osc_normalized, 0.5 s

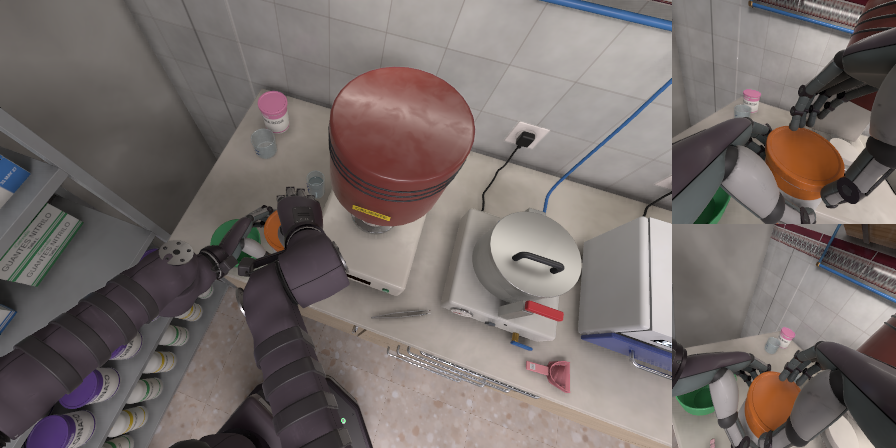R 484 356 230, -5 22 -97, 67 74 13, 74, tips 13 -2 142, 20 83 141, 4 92 140, -12 92 136, -28 98 121. L 481 366 167, 57 -51 -64, -66 -75 0, 87, tips 21 4 141, 19 -100 141, 3 -97 141, -13 -90 136, -28 -93 121. Camera 369 135 828, 30 24 -92, 65 -76 1

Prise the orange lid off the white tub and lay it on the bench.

[0.001, 0.005, -0.078, -0.171, 0.160, -0.010, -1.00, 0.001, -0.142, -0.027, 0.005, 0.096, 0.001, -0.003, 0.065, 0.004, -0.004, 0.086, 0.001, 0.000, 0.053, -0.006, 0.000, 0.000, 0.000, 0.000, 0.000, 0.000, -0.26, 0.010, -0.007, 0.003, -0.002, -0.011, 0.004, 0.000, 0.000, 0.000, 0.000, 0.000, 0.000, 0.000, 0.000, 0.000]
